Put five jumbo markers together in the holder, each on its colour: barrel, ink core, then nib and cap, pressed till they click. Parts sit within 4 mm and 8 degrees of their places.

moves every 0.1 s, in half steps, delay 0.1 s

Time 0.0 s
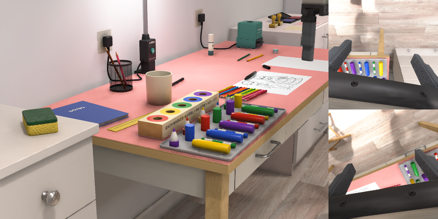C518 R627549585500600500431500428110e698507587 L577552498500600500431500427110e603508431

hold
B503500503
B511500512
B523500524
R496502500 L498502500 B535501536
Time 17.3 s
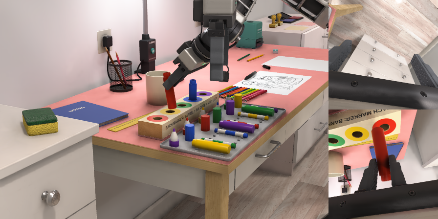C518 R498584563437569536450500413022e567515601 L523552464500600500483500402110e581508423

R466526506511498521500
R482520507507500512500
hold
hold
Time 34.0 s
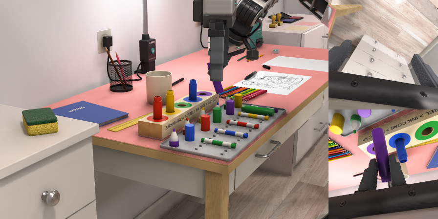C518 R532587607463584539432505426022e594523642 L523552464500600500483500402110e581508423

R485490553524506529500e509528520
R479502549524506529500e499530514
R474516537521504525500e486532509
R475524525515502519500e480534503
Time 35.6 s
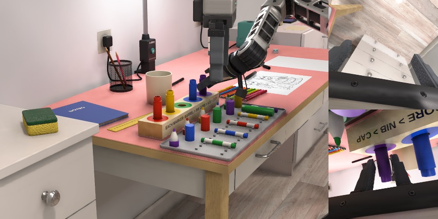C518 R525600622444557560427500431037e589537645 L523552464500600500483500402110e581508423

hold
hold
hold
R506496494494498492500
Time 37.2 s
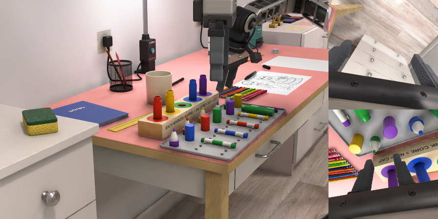C518 R541599612484597520437506422037e601537651 L523552464500600500483500402110e581508423

R537506482478496471500
R537504484478494471500
R535504484476494471500
R535504482476494471500
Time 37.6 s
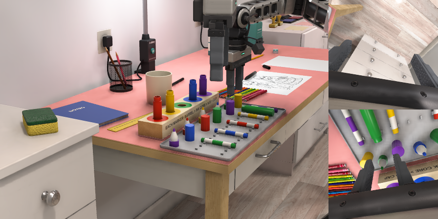C518 R548601609502600506441506419037e602539652 L523552464500600500483500402110e581508423

R535504482476494471500
R535504482478496471500
R535502484478496471500e494504498
R531500486481494475500
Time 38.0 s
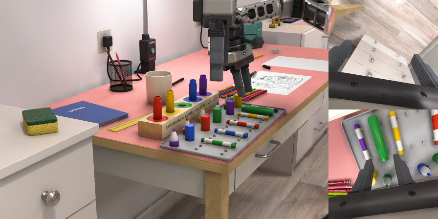C518 R557601605526596488446504416037e602542652 L523552464500600500483500402110e581508423

R524500491485496481500
hold
R504500498498500496500
hold
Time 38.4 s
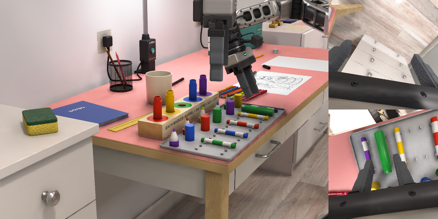C518 R561602603537591480448502415037e601542652 L523552464500600500483500402110e581508423

R500500500
R500506502500500498500
R502532500491498490500
R506556498485496481500
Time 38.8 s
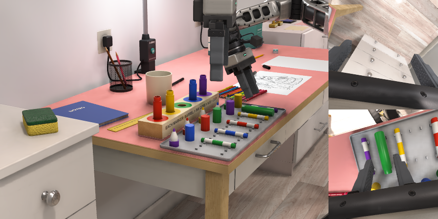C518 R561602603538590480448503415037e600543652 L523552464500600500483500402110e581508423

R504554498485496481500
R504536498489498487500
R502516498494498494500
R500506500
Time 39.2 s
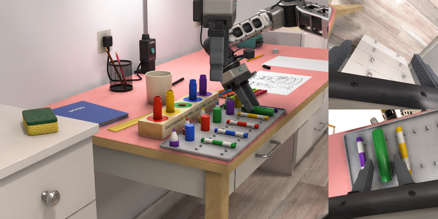C518 R562612602550582472451500413037e596548651 L523552464500600500483500402110e581508423

R500500500500500500500
R500500500500500500480
hold
hold
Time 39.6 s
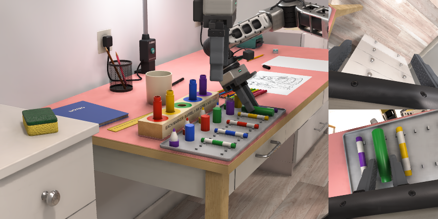C518 R562612602550582472451500413022e596548651 L523552464500600500483500402110e581508423

hold
hold
R500500500500500500493
R500500500500500500504
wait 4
R500480500506500508500
R498460500511500517500
R494442500513500525500e528466506
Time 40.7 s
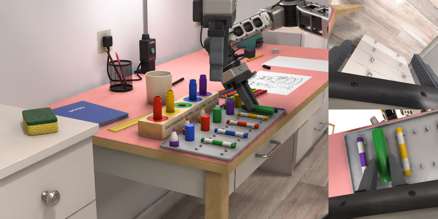C518 R562610602547585474451500413022e596548651 L523552464500600500483500402110e581508423

R490436501516500529500
R482442497520500531500
R474454493520500533500
R465466490518500533500
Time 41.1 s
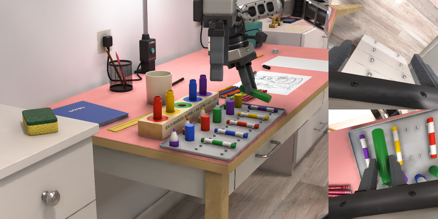C518 R559598602527595486451501413022e602541652 L523552464500600500483500402110e581508423

R461476488518500533500
R455484486518500533500
R451488485518500533500
R451490485518500533500
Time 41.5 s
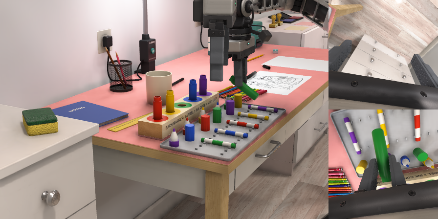C518 R551593600505600497451500413022e601537651 L523552464500600500483500402110e581508423

R449492485518500533500e477474481
R449492485518500533500
R449490483520500533500
R449490483520500533500
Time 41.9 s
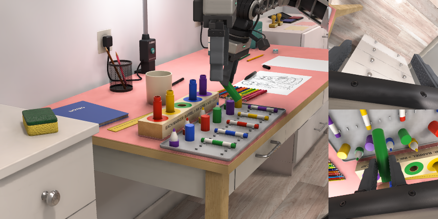C518 R541591596481598510451500413022e596532647 L523552464500600500483500402110e581508423

R449490485518500533500
R451490485518500533500
R451488485518500533500
R449488485518500533500
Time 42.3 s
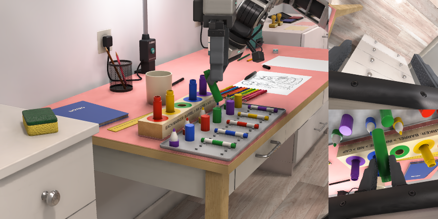C518 R528589592456586525451500413022e588528641 L523552464500600500483500402110e581508423

R449490487518500533500
R446494493520500533500
R442498503520500531500e466498468
R445504513516500527500
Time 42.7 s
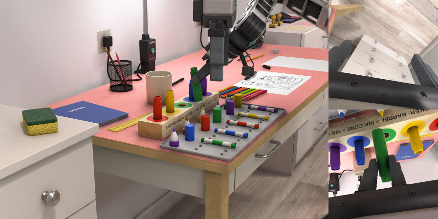C518 R517587590437569536451500413022e580527634 L523552464500600500483500402110e581508423

R453506517511500521500
R473506514507500512500
R490502505
hold
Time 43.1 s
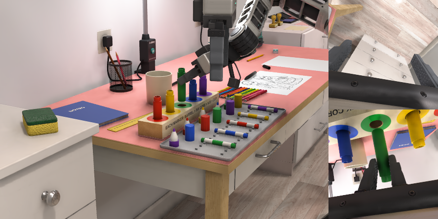C518 R509588593429558540451500413022e576528631 L523552464500600500483500402110e581508423

R500500500500500500500
R500504500
R500520500
R500538500
R500550500498500502500
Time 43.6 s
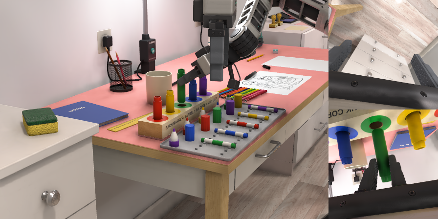C518 R509590593429558541451500413022e576529631 L523552464500600500483500402110e581508423

R500554502
R500538500500500500500
R500518500502500500515
hold
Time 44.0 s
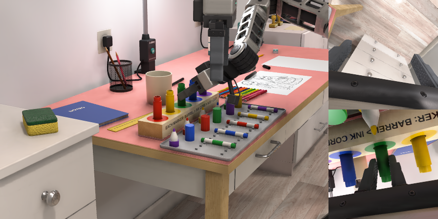C518 R509599593429557540451499413022e573535630 L523552464500600500483500402110e581508423

hold
hold
hold
hold
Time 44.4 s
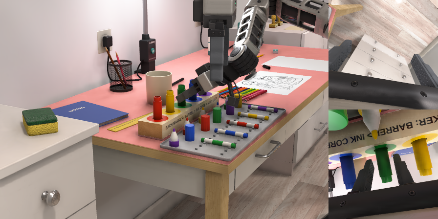C518 R509600593428557540451500413037e572535630 L523552464500600500483500402110e581508423

hold
hold
R506496496494500492500
R514492493489500483500
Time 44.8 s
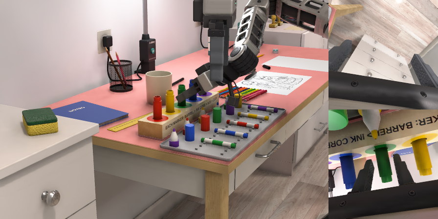C518 R509600593428557540451500413037e572535630 L523552464500600500483500402110e581508423

R521488489487500475500
R527490486484500469500
R529494486482500467500
R533498484480500467497
